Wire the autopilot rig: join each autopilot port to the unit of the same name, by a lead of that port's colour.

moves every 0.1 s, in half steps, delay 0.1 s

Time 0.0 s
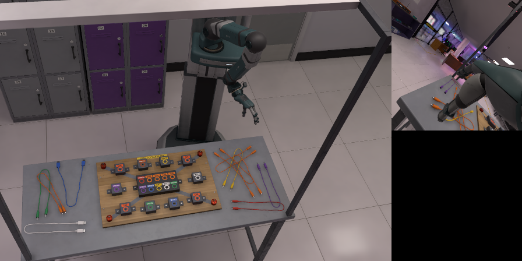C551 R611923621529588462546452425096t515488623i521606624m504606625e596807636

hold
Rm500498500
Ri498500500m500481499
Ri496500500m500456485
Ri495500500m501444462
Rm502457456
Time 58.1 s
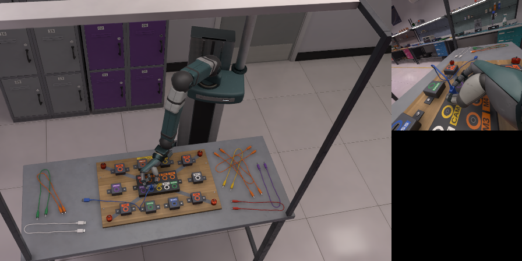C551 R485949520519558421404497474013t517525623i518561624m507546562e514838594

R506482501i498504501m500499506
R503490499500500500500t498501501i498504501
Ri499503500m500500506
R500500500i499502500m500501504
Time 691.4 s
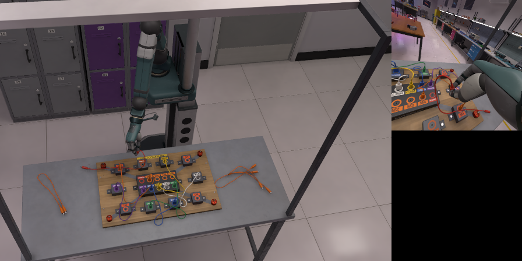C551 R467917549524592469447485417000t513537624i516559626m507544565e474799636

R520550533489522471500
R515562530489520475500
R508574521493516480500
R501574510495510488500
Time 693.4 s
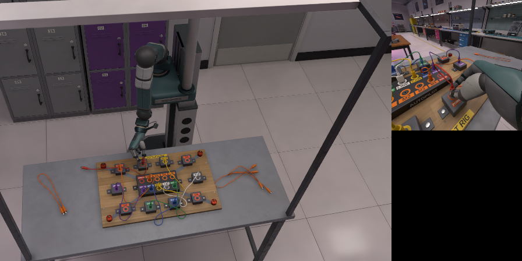C551 R472946557540577450426494433000t514537625i516559626m507544565e471821610

R501502503t501507498m499500499
R499502502t501508497i501492497
R497502501500502500500t501510496i501490496m500501498
R498502496t502511496i502489496
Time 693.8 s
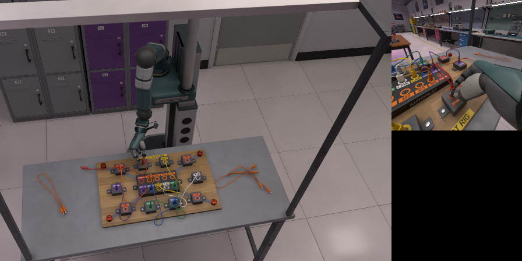C551 R472946558540577450426494433000t514537625i516559626m506544564e471821610

R500502496500500500500t501507497i501494498
R504502498t501506498i501495499
R504502500t501507498m500500501
R502502504t500509498i501492498
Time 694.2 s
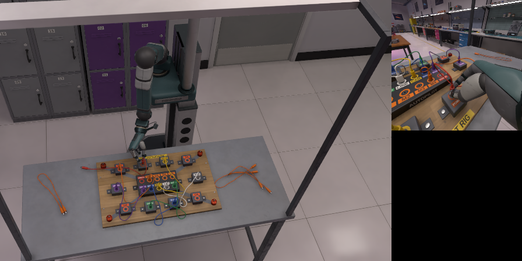C551 R472946557540576449426494433000t514537624i516558625m507545563e471822610

R500504504t500510497i501490497m499500500
Rt501511497i502489496m500500499
R498506499t501512496i502488496
Rt501513495i502487495
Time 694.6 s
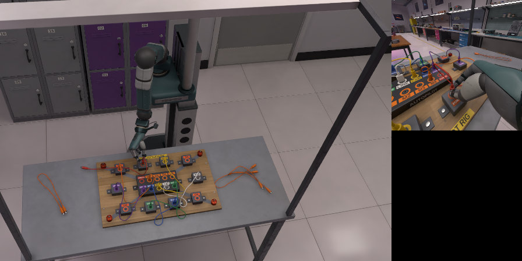C551 R472946557540576449426494433000t514538624i516558625m506545563e471822609

hold
Rt501513495
hold
Rt501514495i502487495
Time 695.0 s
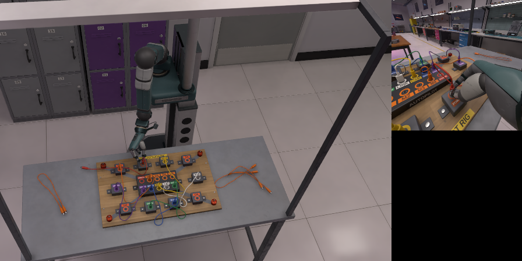C551 R472946557540576449426494433000t514538624i516558625m507545563e471822609

R498502499t501515495i502486495
R498502496
R499502497
R503502499
R505504503
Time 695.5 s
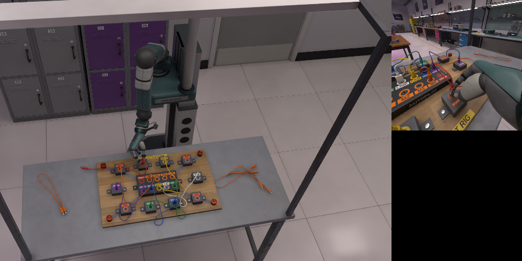C551 R472946557540576449426494433000t514538624i516558625m507545563e471822609

R502504504500500500500
R497504505
hold
R497504498
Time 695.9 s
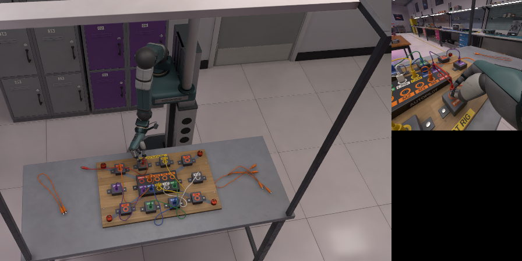C551 R472946557540576449426494433000t513538624i516558625m507545563e471822609

R498506496
R499506497
R502506501
hold
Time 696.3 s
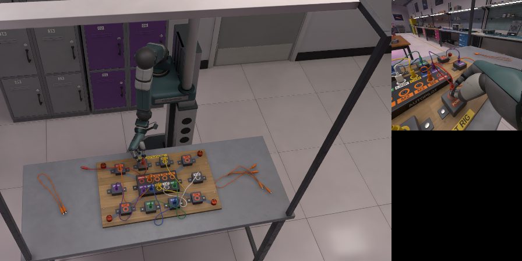C551 R472947557540576449426494433000t514538624i516558625m507545563e471822609

hold
hold
R498504499t501515494i503483493
R498502499t501516494
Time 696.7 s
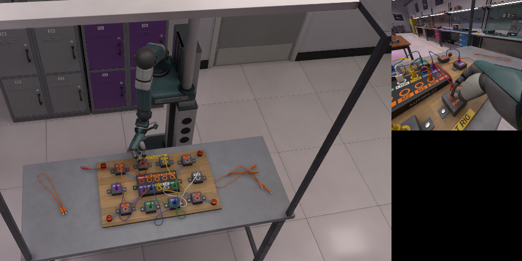C551 R472947557540576449426494433000t514538624i516558625m507545563e471822609

R500502500
R504504500
R505504503
R501504505
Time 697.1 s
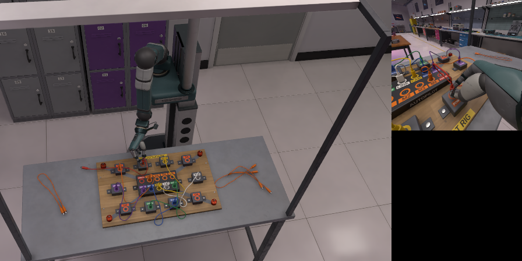C551 R472946557540576449426494433000t513538624i516558625m507545563e471822609

R497506505
R495506501
R497506498
R498506496
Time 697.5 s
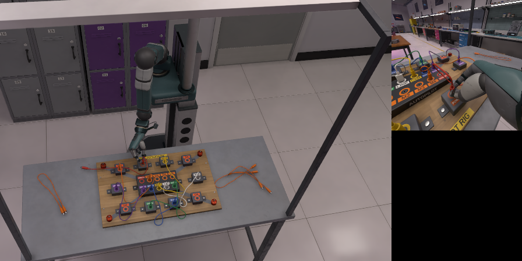C551 R472947558540576449426494433000t513538624i516557625m507545563e471822609

R499506497
R502506501
hold
hold
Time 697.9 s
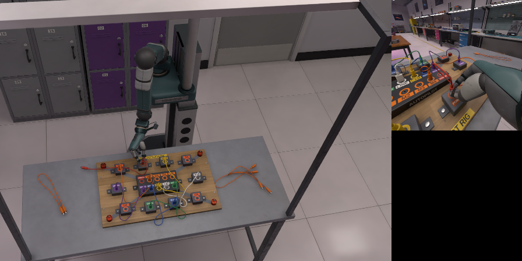C551 R472947557540576449426494433000t513538624i516557625m507545563e471823609

R500506500
hold
hold
R497504498t502516494i502485494
R495502497
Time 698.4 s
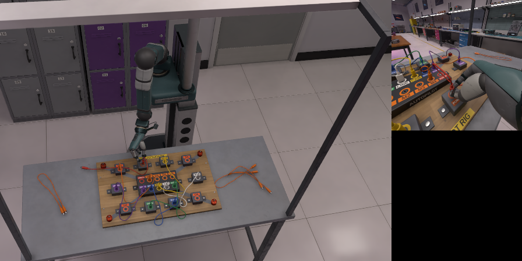C551 R472947557540576449426494433000t513538624i516557625m507545563e471823609

R499502497t502515495i502486495
R504504498
R503506502
R501506505
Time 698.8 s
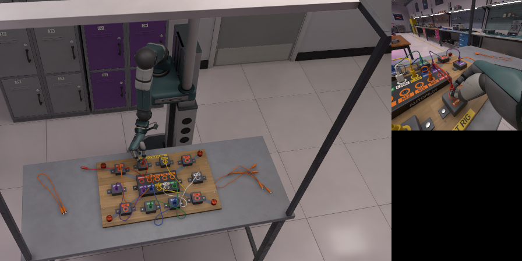C551 R472947557540576449426494433000t513538624i516558625m507545563e471822609

R497506505
R495506501
R496506500
R498508496
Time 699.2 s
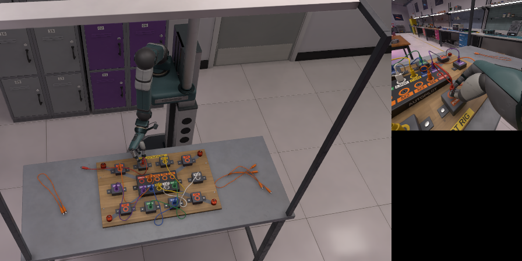C551 R471947558540576449426494433000t513538624i516558625m507545563e471823609

hold
R502508501
hold
hold
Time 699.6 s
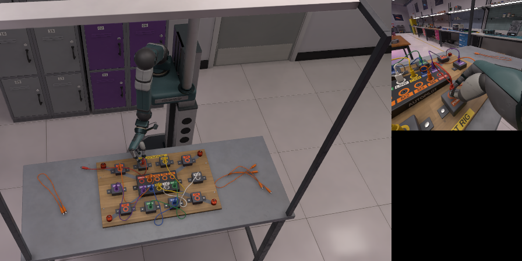C551 R472947557540576449426494433000t514538624i516558625m507545563e471823609

hold
Rt501516494i503484494
Rt501517493i503483493
R500510500
hold
R500510500
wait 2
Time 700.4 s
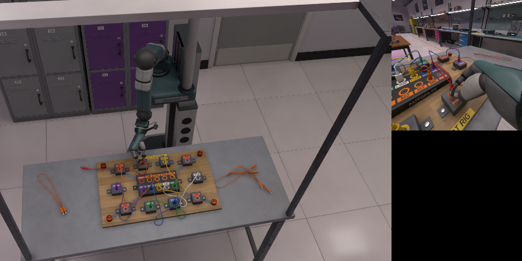C551 R472947557540576449426494433000t514538624i516557625m507545563e471823609

hold
R499510502
hold
R500512500
hold
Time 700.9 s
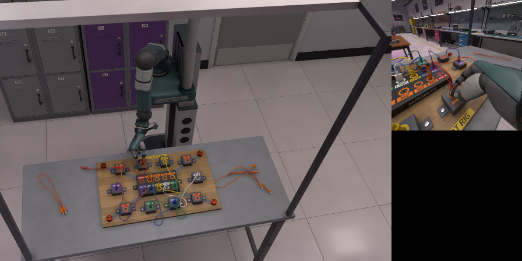C551 R472947557540576449426494433000t514538624i516557625m507545563e471823608

hold
hold
R502512501
hold
R500514500t499517493
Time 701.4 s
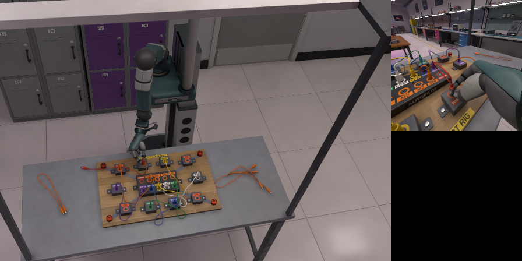C551 R472947557540576449426494433000t514538624i516557625m507545563e471824608

hold
hold
hold
R500504500503500499500t499509497i501491497
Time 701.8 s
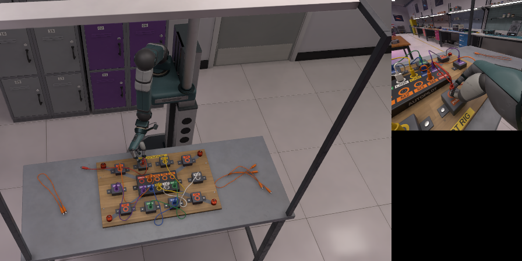C551 R472948557540576449426494433000t514538624i516557625m507545563e471824608

R500498500t500500501i500499500
Rt501498500i500502500
R500500500t501497500i500504500
Rt501497499i500504500
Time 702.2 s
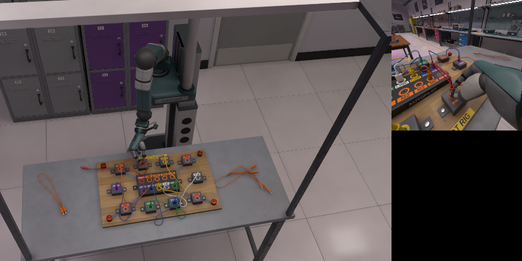C551 R472947557540576449426494433001t514536624i516558625m507545563e471823609

hold
Rt500498500i500501500
Rt500497500i499501500m500501503
Rt500497501i499501500m500500505
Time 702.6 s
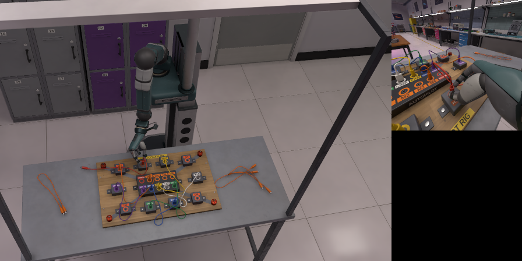C551 R472947557540576449426495433005t514533624i516562625m507545563e471823609

R503498499i499502500m500497506
R506496497t501504500i501496500m499498509
R505498499500498500500t501505500
Rt501505500
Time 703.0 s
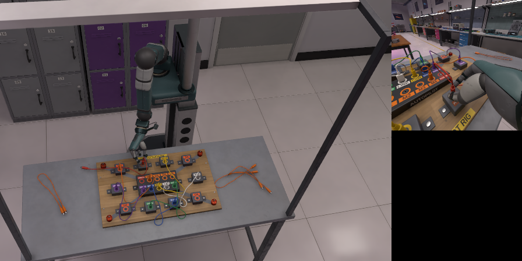C551 R472947557540576450426495433005t515533624i516562625m506543571e471822609

R500500500t500504500i499500500
Rt501500500i499500500
Rt500504499i500495499m500500499
Rt501508497i502490497m500500497
